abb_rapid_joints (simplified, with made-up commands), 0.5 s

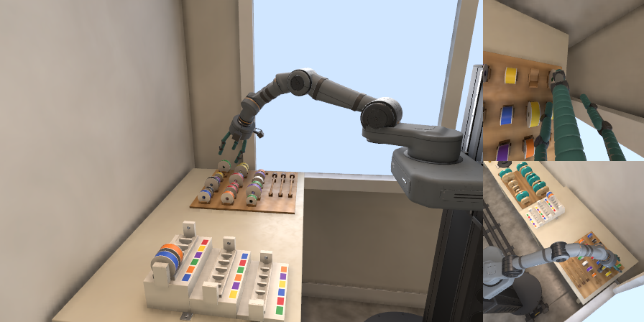R joints 28 -2 64 58 -28 31 -72, 767 -391 97, 42 -37 -83, 69 -46 56, 79. Torso joints 749. Base. Camera 432 1026 556, 19 -93 -32, -98 -19 -3
MoveAbsJ [27.7,-2.5,63.7,58.0,-28.3,30.7,-72.0], v10, fine, tool0;
g_MoveTo 79.0;
Set_torso [748.5];
Set_base [0.0,0.0,0.0];

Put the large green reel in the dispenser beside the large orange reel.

MoveAbsJ [28.3,-2.6,74.6,41.7,-26.2,36.8,-78.2], v150, fine, tool0;
Set_base [0.0,0.3,0.0];
